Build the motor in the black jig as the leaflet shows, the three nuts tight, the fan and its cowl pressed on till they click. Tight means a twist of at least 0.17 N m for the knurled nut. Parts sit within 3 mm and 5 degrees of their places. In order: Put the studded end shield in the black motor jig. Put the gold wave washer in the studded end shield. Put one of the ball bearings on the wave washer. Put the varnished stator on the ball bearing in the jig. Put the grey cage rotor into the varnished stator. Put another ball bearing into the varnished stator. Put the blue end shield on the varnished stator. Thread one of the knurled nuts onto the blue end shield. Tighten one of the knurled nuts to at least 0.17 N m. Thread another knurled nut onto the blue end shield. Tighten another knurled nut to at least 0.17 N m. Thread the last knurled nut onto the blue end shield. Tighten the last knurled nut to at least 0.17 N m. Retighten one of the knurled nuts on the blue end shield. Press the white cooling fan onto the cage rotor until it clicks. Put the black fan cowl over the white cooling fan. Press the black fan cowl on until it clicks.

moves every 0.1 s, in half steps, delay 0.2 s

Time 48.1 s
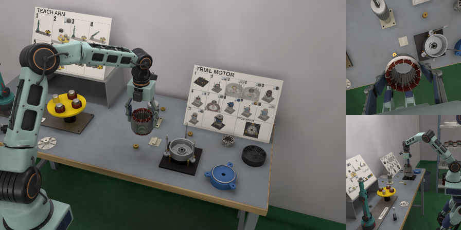C539 R483714503498600500596501471095e414622455

R600452483
R600458483
R596466485
R583482488
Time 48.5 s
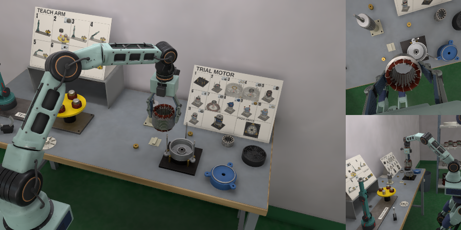C539 R505706499499600499596501471095e430629456

R565500492
R537526495
R513546500
R500568500499500498500
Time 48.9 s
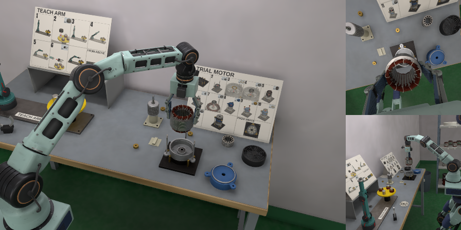C539 R520709497499600500596501471095e443638455

R498576501e493520522
R497566499
R497542499
R497514499
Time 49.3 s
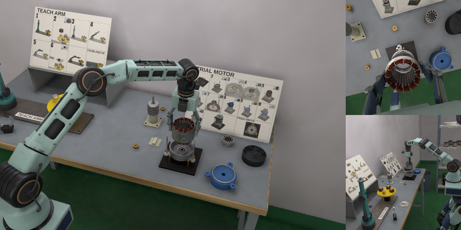C539 R520729498499600500596501471095e443643459

R496500499
hold
R497488499
hold
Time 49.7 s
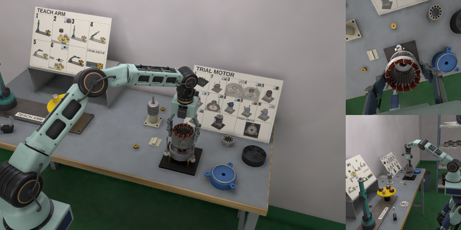C539 R520731498499600500596501471095e443644460

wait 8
R497484497
hold
R497486497
hold
hold
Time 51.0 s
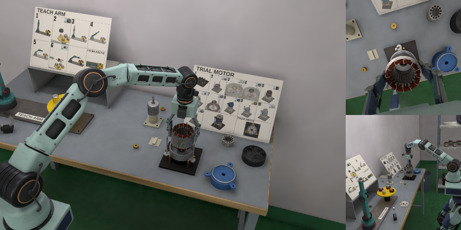C539 R520731497499600500596500471095e442643460

R497494499
R499502498
R497510499
R499514498
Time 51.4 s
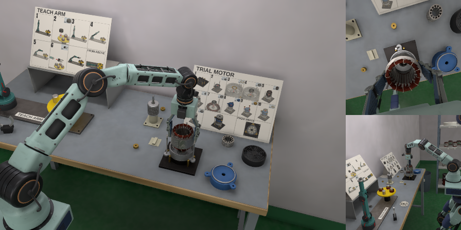C539 R520733497500600500596500471095e443644460

R497516499
R497518499
R497516499
R499510498
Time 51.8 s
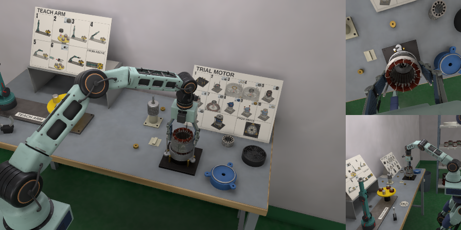C539 R520739497499600500596500471095e443646461

hold
hold
hold
R497500499499500498515
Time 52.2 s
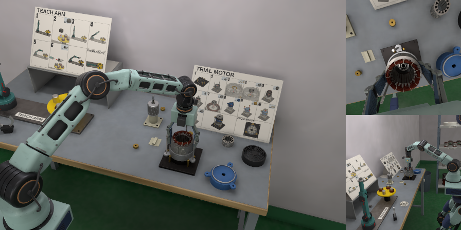C539 R520741497499600500596501471095e444647461

hold
hold
hold
R499498498
R499470498
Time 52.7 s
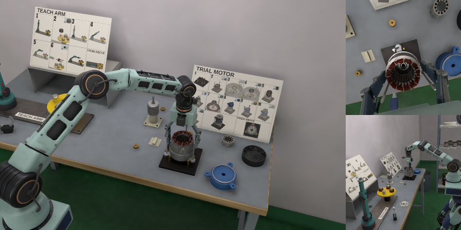C539 R520741497500600500596500471111e443646461

R500440500
R498424501
R498424501
R499424498
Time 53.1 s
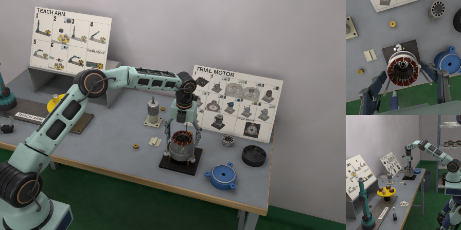C539 R520732497500600500596499471111e442643459

R499428498
R500456500
R500486500
hold
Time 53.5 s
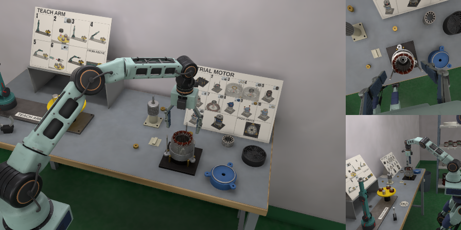C539 R520716497500600500596499471111e442639457

hold
hold
hold
R503502501
R503504503
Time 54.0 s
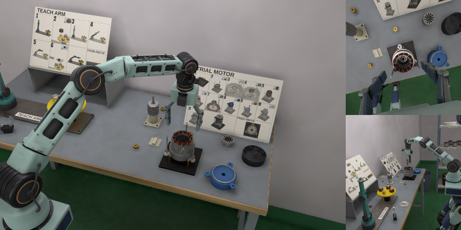C539 R520716497500600500596500471111e442639457

hold
hold
hold
B502499500
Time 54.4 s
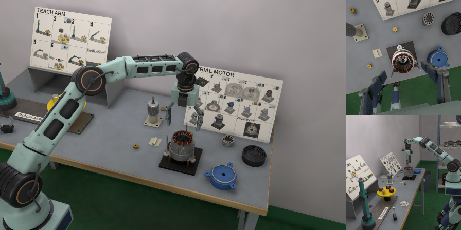C539 R520717497500600500596500471111e443640457

B508495500
B519489500
B531483500
B541477500
B548473500
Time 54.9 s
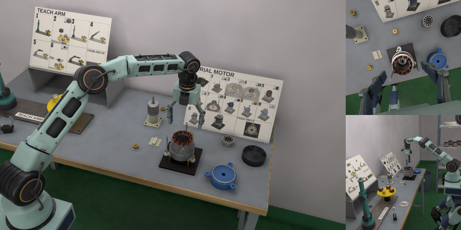C539 R524716501500600500596500471111e449639462

B553470500
B556468500
B555469501
B552471501
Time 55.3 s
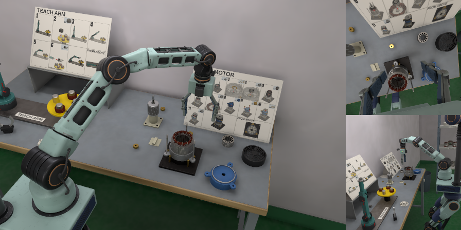C539 R542717518500600500596500471111e467639480

B547474500
B538478500
B529483500
B519489500
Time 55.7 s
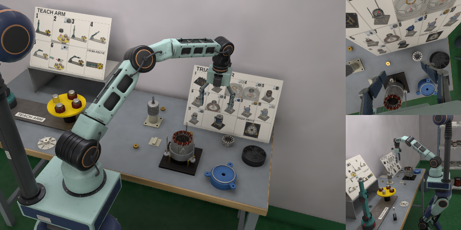C539 R562717537500600499596500471111e485640496

hold
hold
hold
hold
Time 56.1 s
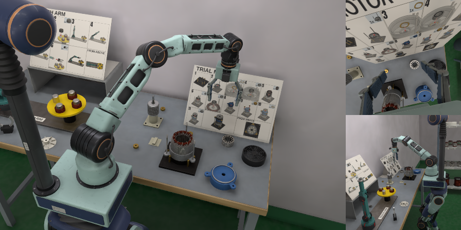C539 R567717541500600499596500471111e489640499

hold
hold
hold
R471496508
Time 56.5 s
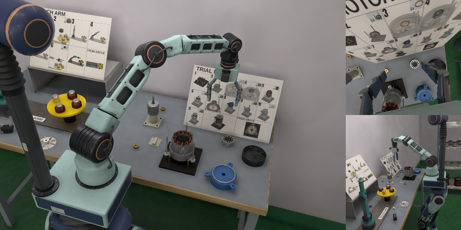C539 R566717540500600500596500471111e489640499

R440490515500500500483
R414484522
R404484524500500500466
R402486524501500502500
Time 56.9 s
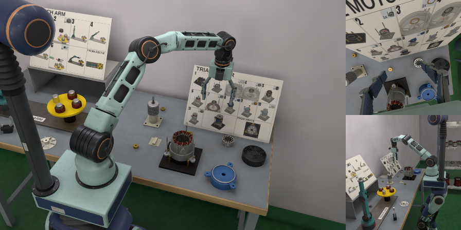C539 R555715543500600500596500471101e479632500

R402484524501500502469
R402484524e432466493
R401484525498500501471
R401484527
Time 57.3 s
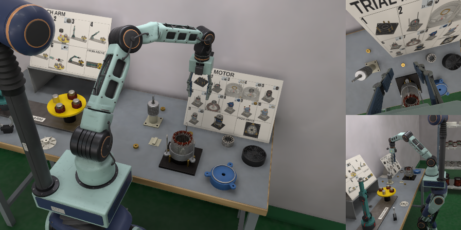C539 R534712548500600501596500471058e464623498

R401486527499500503479
R402488524
R401490525501500502500
R402496524
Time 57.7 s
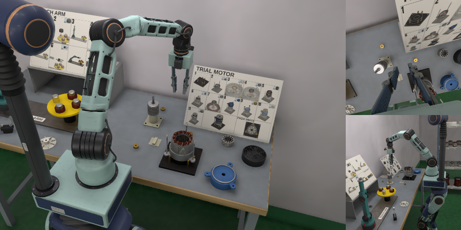C539 R512708553500600500596500471028e451617494

R405502525e454490489
R419516523
R434528517
R461536510
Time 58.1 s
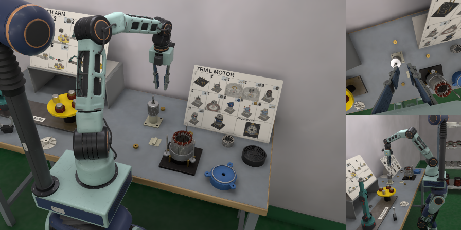C539 R491710559501600500596500471028e441614491

R485538505
R496528501
R500514500
hold
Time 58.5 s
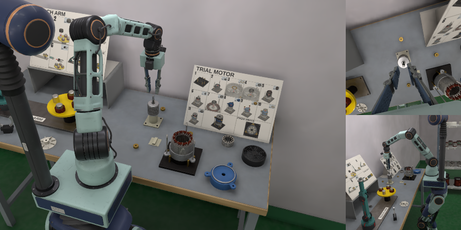C539 R487716560500600500596500471028e440615492

R500502500
hold
hold
hold
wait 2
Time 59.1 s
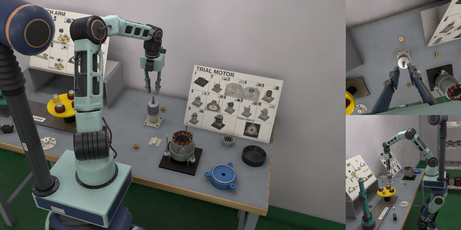C539 R487717559500600500596500471028e440615492

hold
R499498498
hold
R500500500
hold
R500502500
R499512498
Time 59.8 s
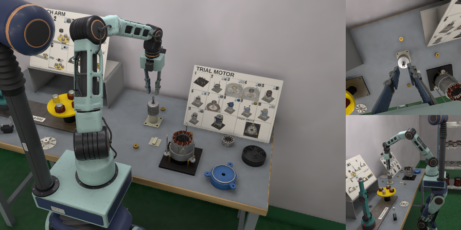C539 R487717559500600500596500471028e440615492

R499526496
R499536498
R500540500
R500536500
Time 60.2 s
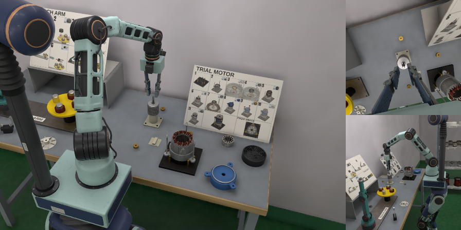C539 R487722559500600500596500471028e440616494

R501530497
R501522497
R501516502
R498510501
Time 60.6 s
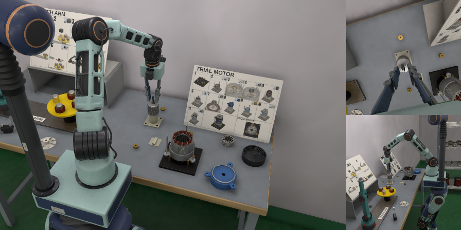C539 R487729559500600500596500471028e440618496

hold
R500500500
R500500500500500500472
hold
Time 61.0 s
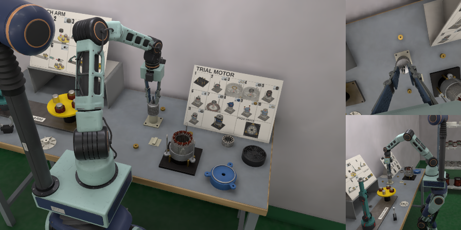C539 R487730559500600500596500471028e440619496

hold
hold
hold
hold
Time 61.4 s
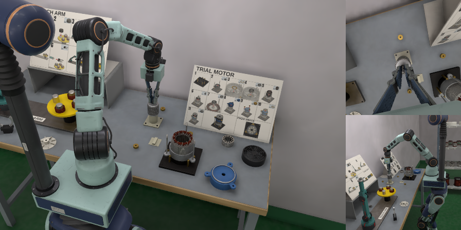C539 R487730559500600500596500471012e440619496

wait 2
R500484500
R500464500
R501434502e493484479
R501406497e492478471
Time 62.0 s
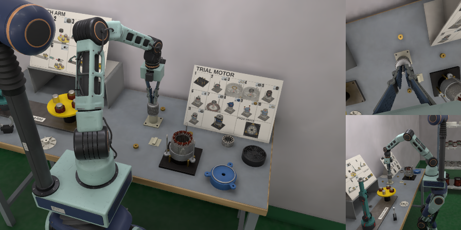C539 R487728559500600499596500471012e440618496

R509404484
R518412468
R529426443
R538434427
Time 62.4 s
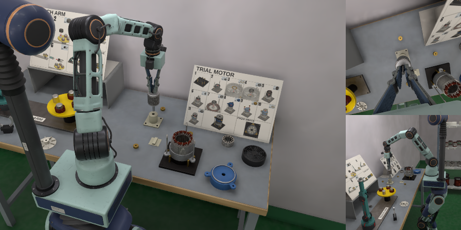C539 R489708554500600500596500471012e440612488

R543442417
R546446414
R546450409
R544456410
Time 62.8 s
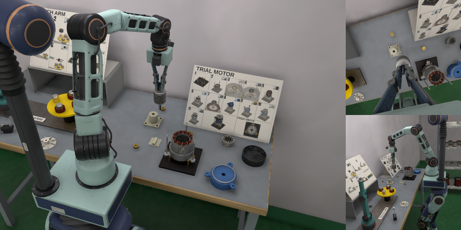C539 R498698539500600500596500471012e443605473

R546458409
R546460409
R548462409
R546468409
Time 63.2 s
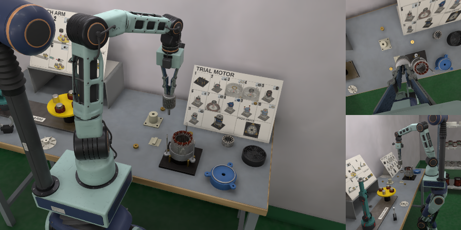C539 R508690519500600500596500471012e447601459

R543480417
R539494425
R526514448
R515534469
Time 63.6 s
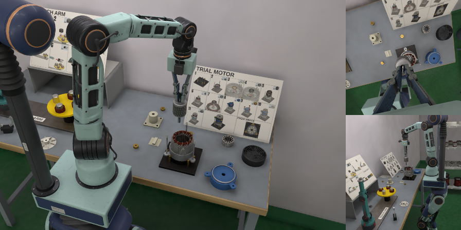C539 R518687501500600500596500471012e449599449

R503558490
R499574498
R500566500
R500546500
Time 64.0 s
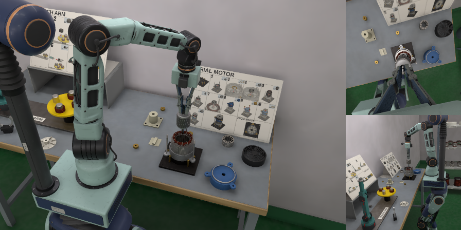C539 R520700497500600500596500471012e450600453

R500520500
R497506499
hold
hold
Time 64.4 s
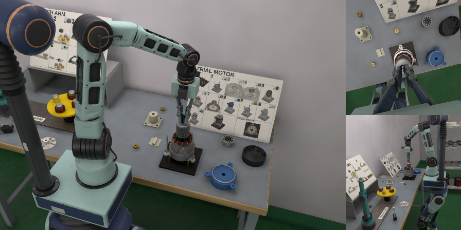C539 R520708497500600500596500471012e450601458

R500492500
hold
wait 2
R501500497e498502513
R502508495e499504520
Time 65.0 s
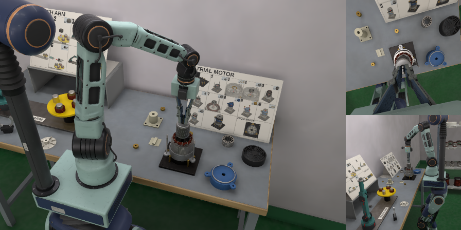C539 R520708497500600500596500471012e450601458

R501520497e502506518
R499528498e507508521
R499532498e509508524
R499534498e509508526
